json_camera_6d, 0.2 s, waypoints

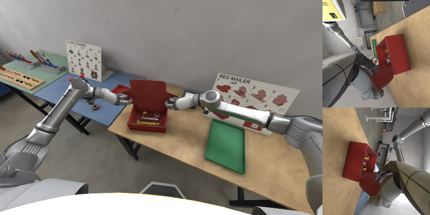R 70 -36 701, -43 -25 87, -87 39 -31, 50, tips 13 18 134, 26 84 136, 7 83 135, -11 44 71. L -220 -59 720, 58 -17 80, -74 -52 43, 50, tips 13 -18 134, 26 -84 136, 7 -84 135, -11 -43 71. Base. Head 6 50. Camera 670, 0 -64 -77
{"right": {"position": [0.070, -0.036, 0.701], "rotation": [0.255, 0.887, 0.385, -0.867, 0.386, -0.315], "gripper": 0.050, "thumb": [0.013, 0.018, 0.134], "index": [0.026, 0.084, 0.136], "middle": [0.007, 0.083, 0.135], "ring": [-0.011, 0.044, 0.071]}, "left": {"position": [-0.220, -0.059, 0.720], "rotation": [-0.336, 0.839, 0.427, -0.741, -0.515, 0.430], "gripper": 0.050, "thumb": [0.013, -0.018, 0.134], "index": [0.026, -0.084, 0.136], "middle": [0.007, -0.084, 0.135], "ring": [-0.011, -0.043, 0.071]}, "base": [0.000, 0.000, 0.000], "head": [0.106, 0.871]}

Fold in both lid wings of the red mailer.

{"right": {"position": [0.061, -0.021, 0.687], "rotation": [0.193, 0.909, 0.370, -0.923, 0.296, -0.245], "gripper": 0.049, "thumb": [0.014, 0.018, 0.134], "index": [0.026, 0.084, 0.135], "middle": [0.007, 0.083, 0.135], "ring": [-0.011, 0.043, 0.070]}, "left": {"position": [-0.216, -0.043, 0.706], "rotation": [-0.287, 0.870, 0.402, -0.820, -0.440, 0.366], "gripper": 0.050, "thumb": [0.013, -0.018, 0.134], "index": [0.026, -0.084, 0.136], "middle": [0.007, -0.084, 0.135], "ring": [-0.011, -0.043, 0.072]}, "base": [0.000, 0.000, 0.000], "head": [0.105, 0.871]}
